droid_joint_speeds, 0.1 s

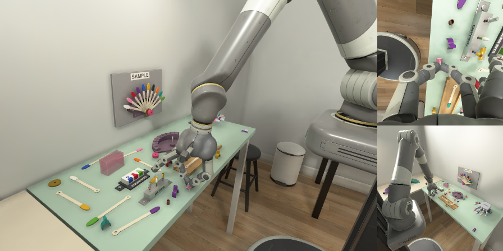R joints -50 36 0 116 -16 27 36, 399 375 31, 11 3 -99, 96 26 11, 0, tips 0 -11 175, 30 114 165, 0 8 177, -30 114 165. Torso joints 756. Camera 63 788 423, 61 -70 -37, -74 -67 6

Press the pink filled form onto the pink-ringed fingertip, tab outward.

[0.17, -0.44, 0.10, 0.06, -0.07, 0.42, -0.34, 1.00, 0.000, 0.000, 0.000, 0.000, -0.017, 0.012, 0.000, 0.000, 0.000, 0.000, -0.017, 0.012, 0.000]
